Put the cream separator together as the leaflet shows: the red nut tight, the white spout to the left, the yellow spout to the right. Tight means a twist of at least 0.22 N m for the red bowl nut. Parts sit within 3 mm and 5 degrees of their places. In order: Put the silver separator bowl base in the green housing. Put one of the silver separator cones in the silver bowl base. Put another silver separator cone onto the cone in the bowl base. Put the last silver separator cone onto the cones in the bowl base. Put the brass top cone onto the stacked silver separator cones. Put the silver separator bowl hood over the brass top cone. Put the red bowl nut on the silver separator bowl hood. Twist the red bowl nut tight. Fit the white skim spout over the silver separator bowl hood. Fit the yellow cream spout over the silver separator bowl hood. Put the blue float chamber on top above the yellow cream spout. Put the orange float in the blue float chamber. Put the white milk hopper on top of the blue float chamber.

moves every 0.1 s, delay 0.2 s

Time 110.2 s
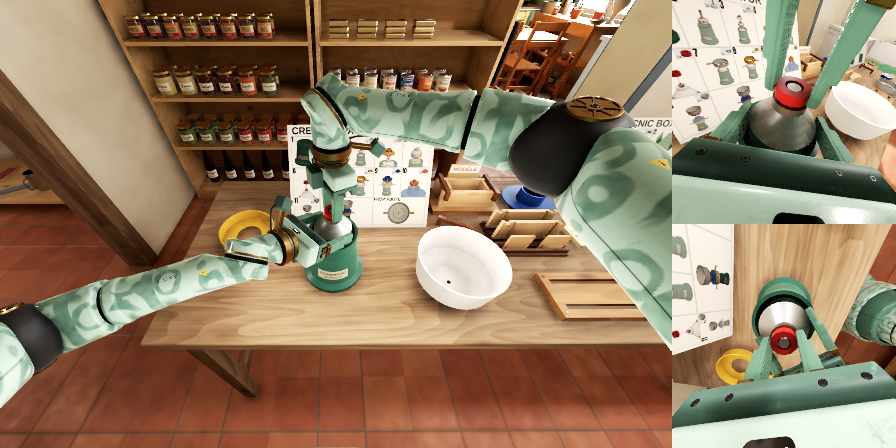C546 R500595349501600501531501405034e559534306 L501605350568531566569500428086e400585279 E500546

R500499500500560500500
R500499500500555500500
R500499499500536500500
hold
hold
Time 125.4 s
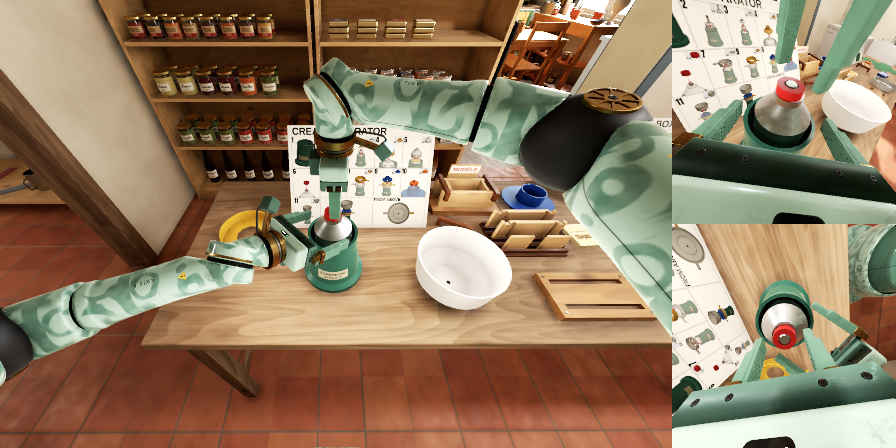C546 R502590349501600501494501400053e563531306 L497602346569532565569500427110e393581276 E500546

R550514498500470500500 L470497475472500530500
R552516498500468500500 L467496472469500533500
R553517497500468500500 L466493470468501534500
R551518497500469499500 L466492471468501533500
R544517498500473499500 L469492474472500529500
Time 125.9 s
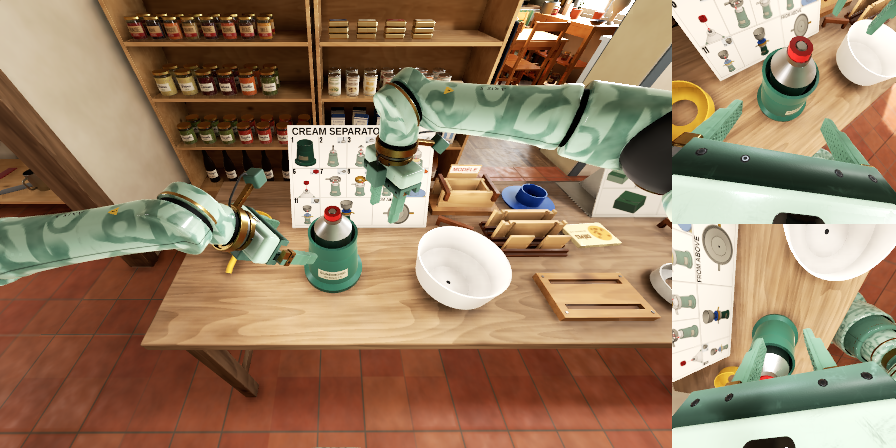C546 R530593348500600502552502415053e587531302 L479597330544579542570500428110e387554284 E500546

R533514499499479500500 L476493481478500523500
R522509499499487500500 L484494487485500516500
R511504499500494500500 L492497494492500508500
R503500499 L497499498
hold
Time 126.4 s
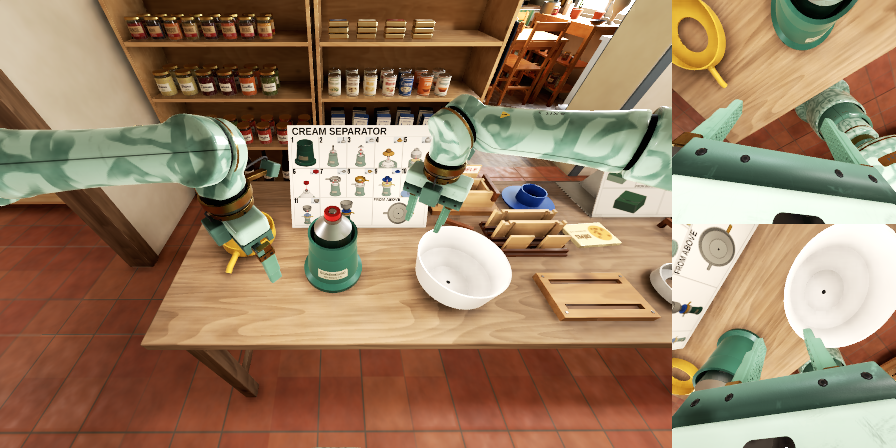C546 R551602347499600501583501444053e601534296 L465594319503600503569500428110e396535293 E500546

hold
L500499499
hold
B500497500
B500491500
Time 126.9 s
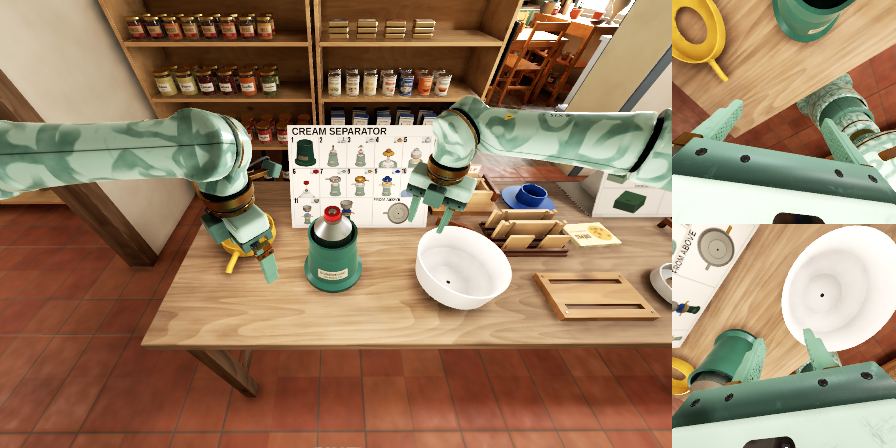C546 R551602347499600501584501445053e602534295 L464594318500600500569500428110e397534293 E500546

B500483500
B500474500
B500467500
B501460501
B501454501
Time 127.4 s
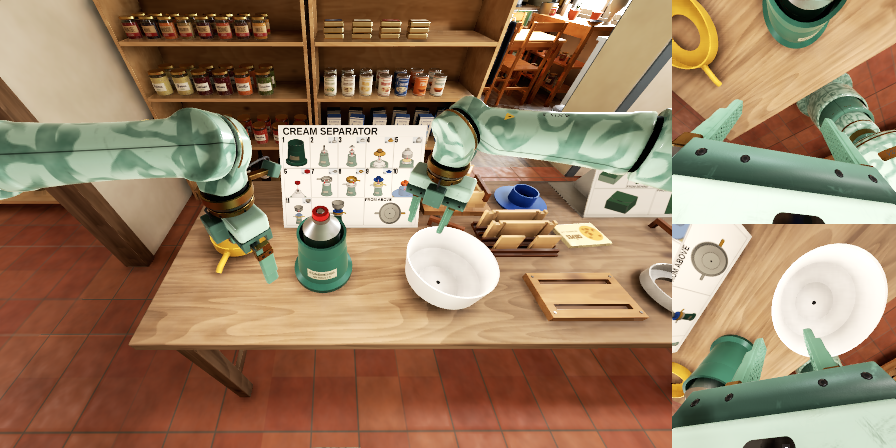C546 R552602347500600501584501445053e600534295 L465594318500600500569500428110e395534293 E500546

B500448501
B500444500
L501499499 B501440500
B501438500
B501436501
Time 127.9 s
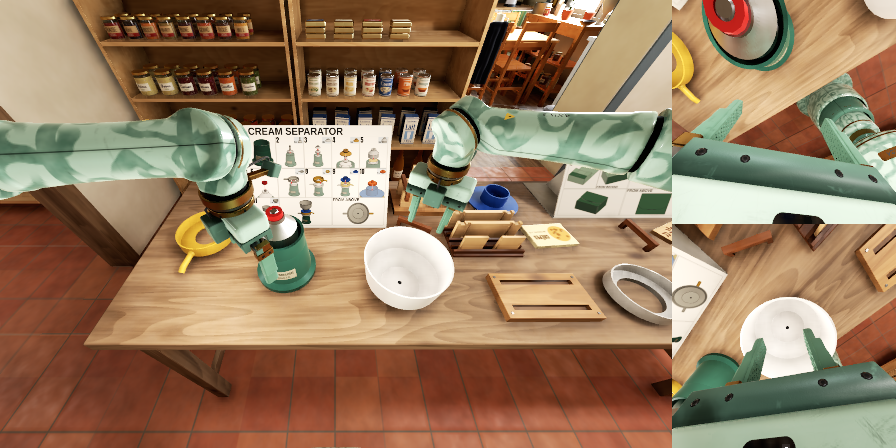C546 R551602347499600501584501445053e599534296 L464594318500600500569500428110e393534294 E500546

B500437501
B500438500
B500440500
B501442500
B501446500
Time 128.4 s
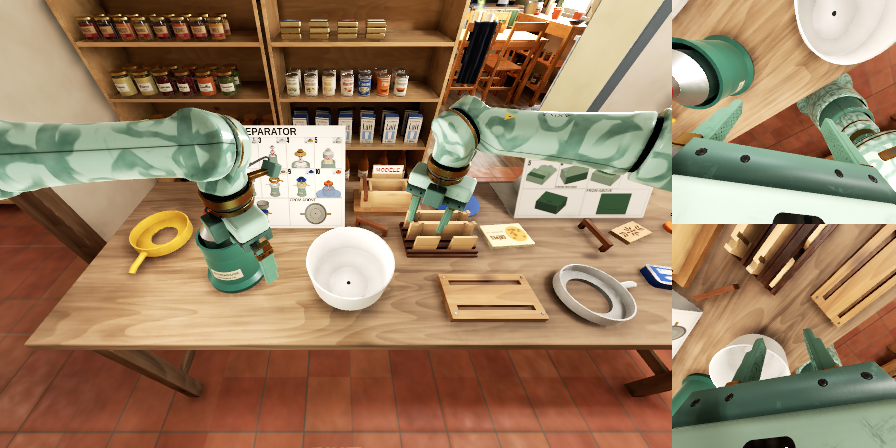C546 R551602347499600501584501445053e602534296 L464594318500600500569500428110e396534294 E500546

B500452500
B500458501
B500464501
B501472500
B501480500
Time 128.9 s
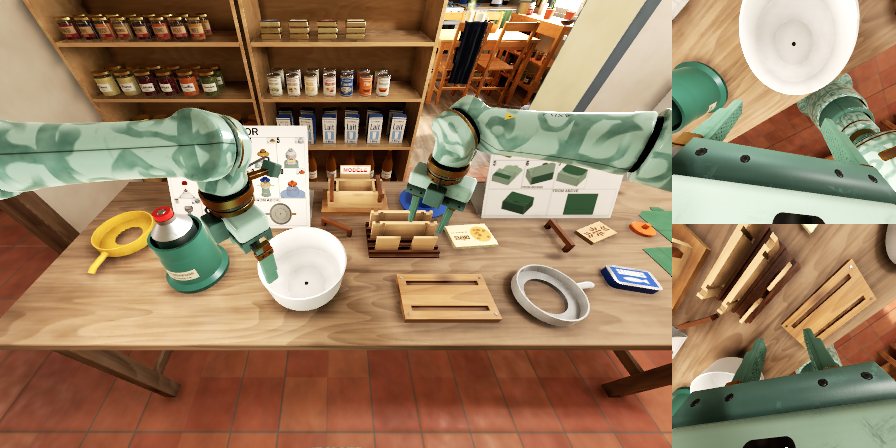C546 R551602347499600501584501445053e601534296 L464594318500600500569500428110e396534294 E500546

B500487500
hold
hold
hold
hold
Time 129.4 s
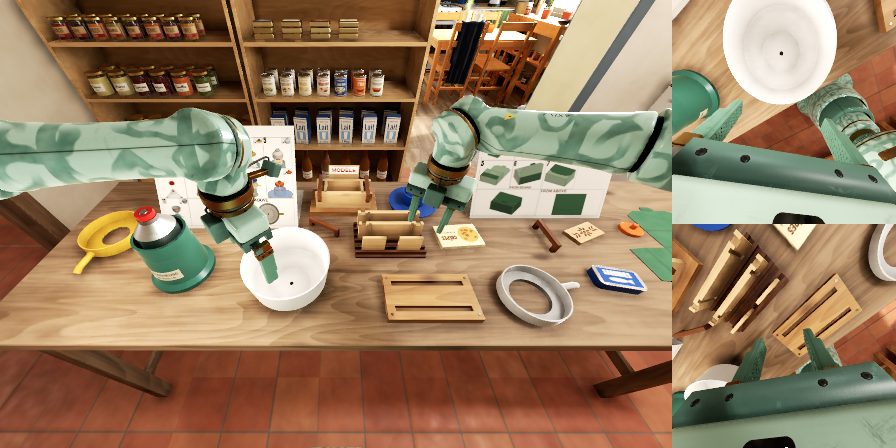C546 R551602347499600501584501445053e602534296 L464594318500600500569500428110e396534294 E500546

hold
hold
hold
R510503497500499500477
R521506494500498500500
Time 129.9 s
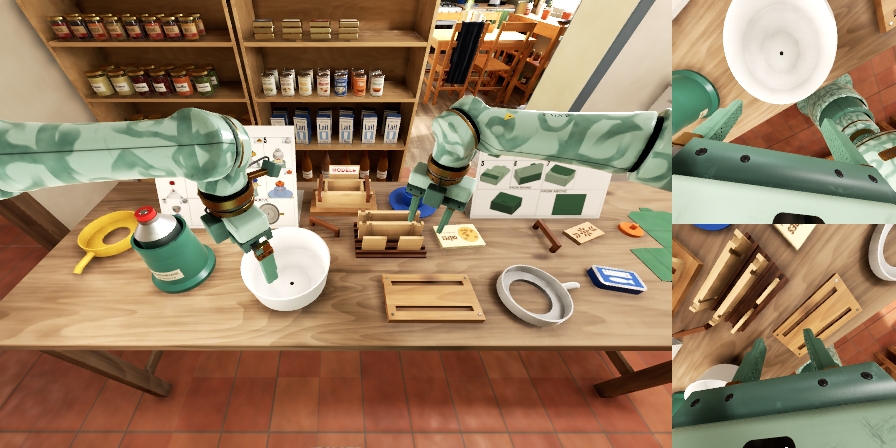C546 R551602347499600501584501445053e602534295 L464594318500600500569500428110e396534294 E500546

R533510490500496500500
R542514488500494500500
R548517486500493500500
R551519486499493500500
R552521485499493500500
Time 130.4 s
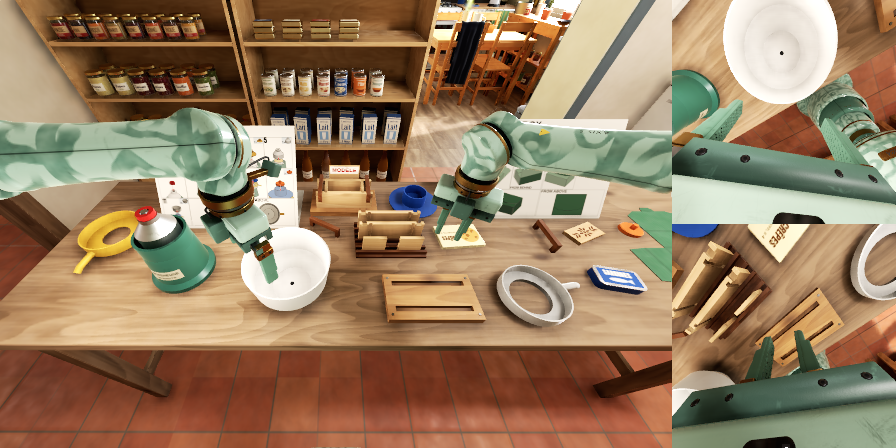C546 R567607342499600501587501451030e611535289 L464594318500600500569500428110e397534294 E500546

R551522485500493499500
R550524486500493499500
R547527487500494500500
R540529489500494500500
R531529491500495499500
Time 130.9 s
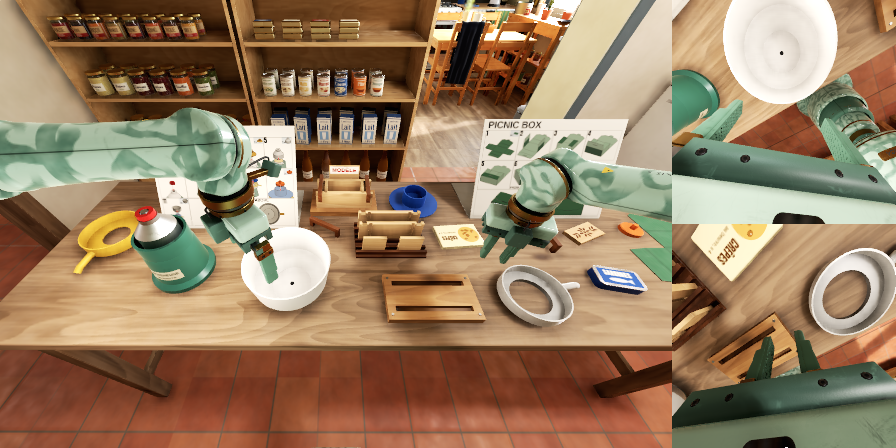C546 R593619335500600500593500463030e625540275 L464594318500600500569500428110e397534294 E500546

R518526495500497499500
R506520498
R501513499
R500507499500500500500
hold
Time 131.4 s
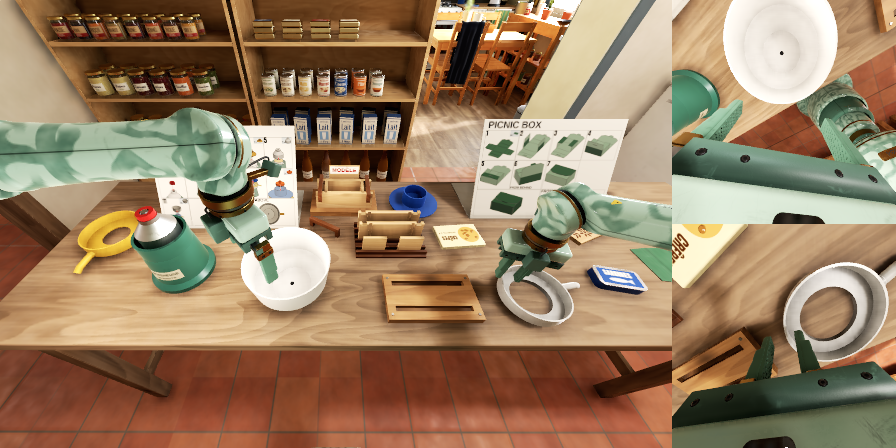C546 R604632332500600500595500469030e628546270 L464594318500600500569500428110e397534293 E500546

hold
hold
R501503500
R501507499
R501512499
R500516499501500500500
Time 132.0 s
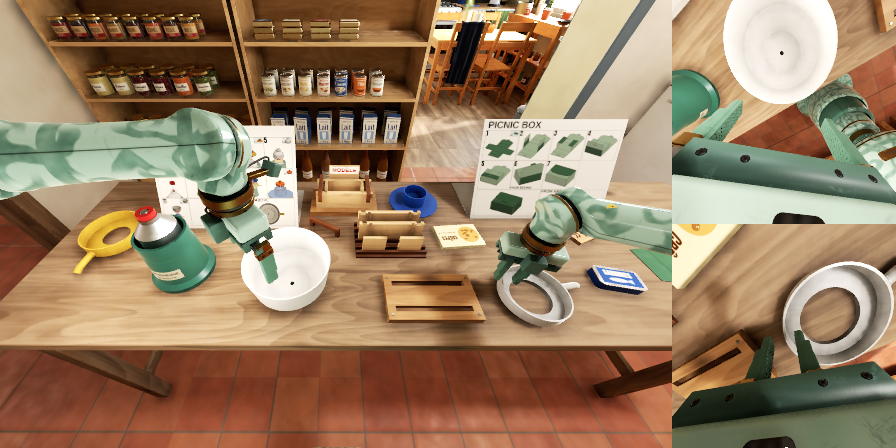C546 R605634332500600500595500469030e627547271 L464594318500600500569500428110e397534294 E500546

R500517499
R500515500e496504505
R500511500
R500507500
hold
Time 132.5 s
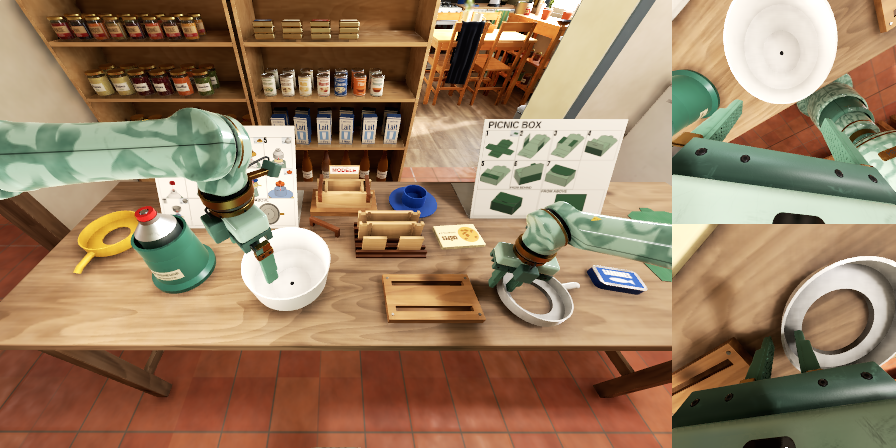C546 R605642331500600500595500469030e626550272 L464594318500600500569500428110e397534294 E500546

hold
hold
R500500500500500500470
hold
hold
R500500499
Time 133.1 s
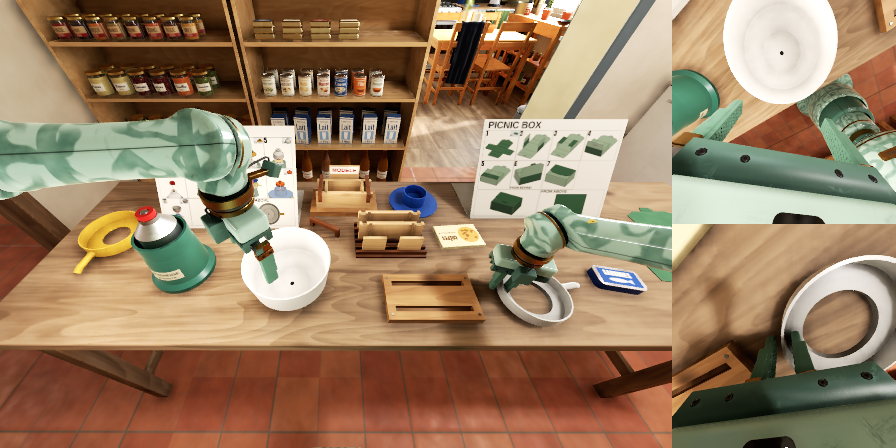C546 R605644332500600500595500469006e625551273 L464594318500600500569500428110e397534294 E500546

R500494499 L496498500500501500500
R500483499 L488494499500503500500
R494470499500496500500 L479490499500505500500
R483460498500490500500 L470486499500506500500
R470458497500484500500 L465484500500507500500
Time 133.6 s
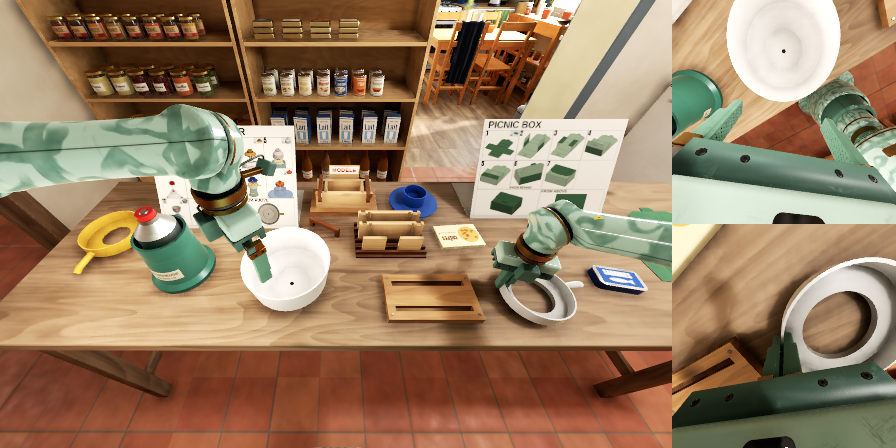C546 R605641331500600501595500469002e626550272 L462593318500600500568500426110e395534292 E500546

R458460495500480499500 L464484500500507500500
R451463494499478499500 L469487499500507500500
R447466495499478500500 L477489500500505500500
R445469495499477500500e483483522 L485493500500503501500
R445470494499477500500e479481524
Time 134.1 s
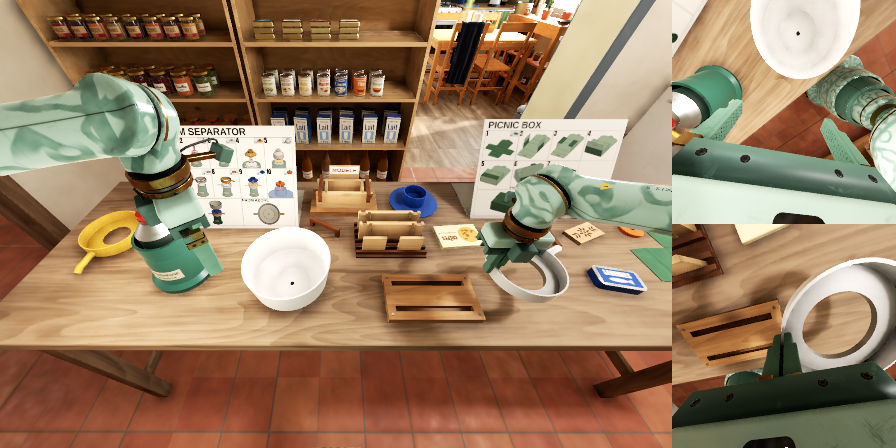C546 R588621330500600501600500497002e626541273 L446586318501600500558500419110e383532282 E500546

R447472494500479500500
R451475495500481500500 L500499500500500500500
R458481495500483500500
R468485497500488500500
R481491498500493500500
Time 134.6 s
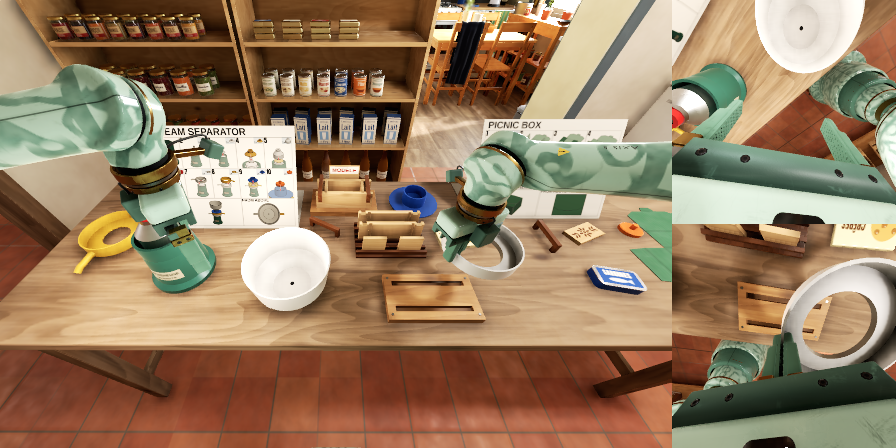C546 R558605327501600501592499539002e616532285 L442584319500600500556500417110e381532279 E500546

R492495499
hold
hold
hold
hold
hold
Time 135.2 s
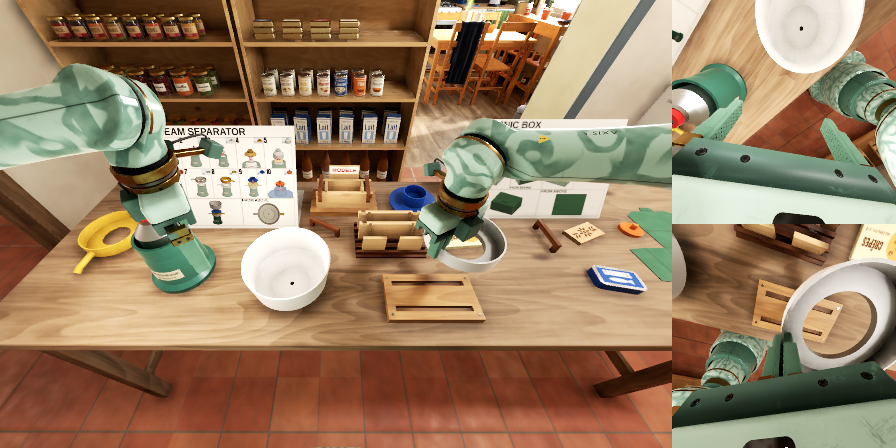C546 R551602327500600501588499547002e610530289 L442584319500600500556500417110e381532279 E500546

L501500499
hold
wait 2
B501503500
B504511500
B507523500
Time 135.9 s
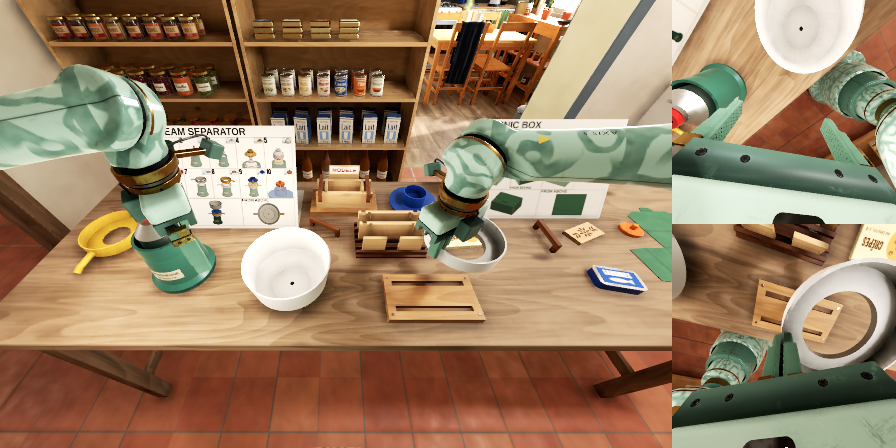C546 R551602327500600501588499547002e610530289 L442584319500600500556500417110e381532279 E500546

B511535500
B514546500
B517554500
B519560500
B519562500
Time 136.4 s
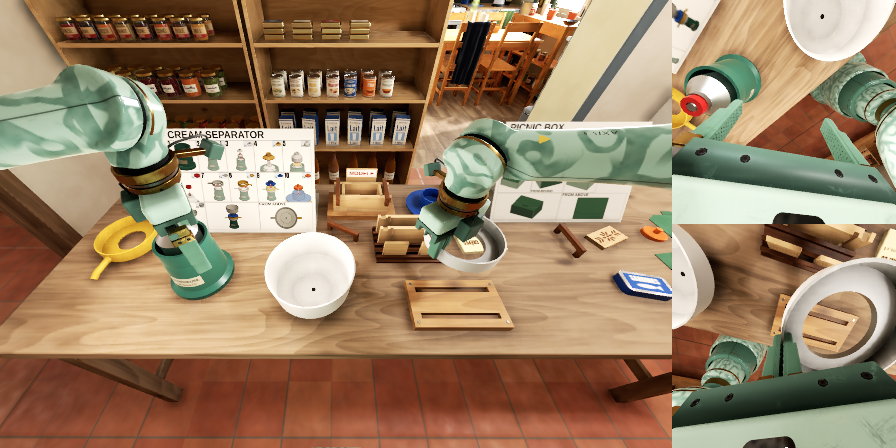C546 R551602327500600501588500547002e613530288 L442584319500600500556500417110e384532278 E500546

B519562500
B518558500
B516552500
B514544500
B511534500
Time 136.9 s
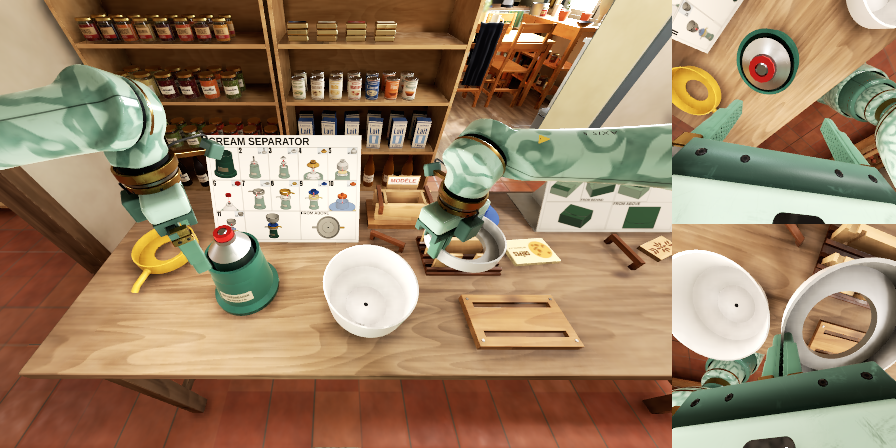C546 R551602327501600500588499547002e614530288 L442584319501600500556500417110e385532278 E500546

B507521500
hold
hold
R501498499500499500500 L501500500
R494492499500495500500 L492506505
